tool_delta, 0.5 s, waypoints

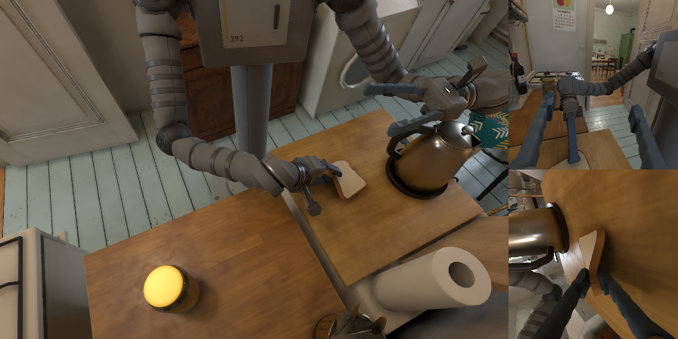R 228 637 366, 74 58 34, -52 82 -24, 9. L 287 426 418, -99 7 -13, -12 10 99, 124. Camera 700, 0 86 51, 100 0 0

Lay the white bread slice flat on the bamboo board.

R500520496500500500520 L500500500
